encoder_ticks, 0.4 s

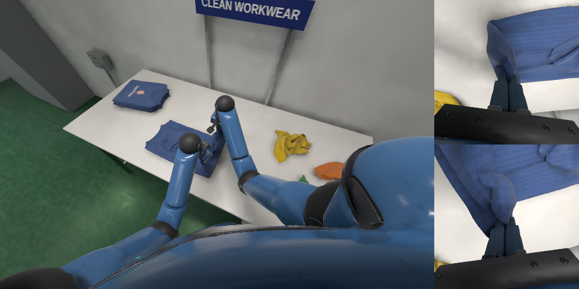R joints -6 24 101 -2 -110 47, 598 -170 990, 27 1 -96, 64 75 18, 7. L joints -35 13 116 2 -108 -22, 460 -62 990, 29 -23 -93, 83 54 12, 6. Torso joints 702. Base. Head -15 56. Camera 95 -24 1616, 54 -14 -83, -26 -97 0
1980,2325,3200,2030,795,2583,7,1650,2202,3372,2068,817,1796,6,702,0,0,2048,1878,2685

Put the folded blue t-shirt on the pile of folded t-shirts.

1979,2325,3200,2030,795,2583,7,1651,2201,3373,2069,817,1796,7,702,54,64,2048,1879,2685
